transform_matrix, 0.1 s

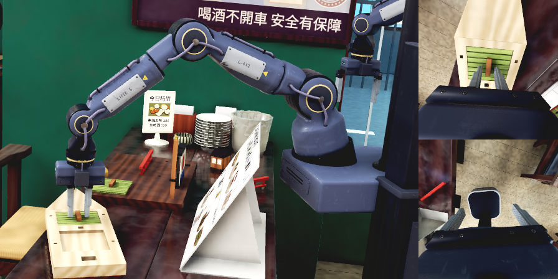R 367 -84 1059, 0 0 -100, 0 -100 0, 110. L 56 762 826, 0 0 -100, 3 -100 0, 27. Base. Camera -1474 885 1433, 93 -26 -26, -25 -97 8
right matrix: 1.000 0.000 -0.002 0.367 0.000 -1.000 -0.002 -0.084 -0.002 0.002 -1.000 1.059; gripper: 0.110
left matrix: 0.999 0.034 0.000 0.056 0.034 -0.999 0.001 0.762 0.000 -0.001 -1.000 0.826; gripper: 0.027
base: 0.000 0.000 0.000

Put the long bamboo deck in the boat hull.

right matrix: 1.000 0.000 -0.001 0.367 0.000 -1.000 0.000 -0.084 -0.001 0.000 -1.000 1.059
left matrix: 1.000 0.017 -0.001 0.071 0.017 -1.000 0.000 0.755 -0.001 0.000 -1.000 0.849; gripper: 0.040
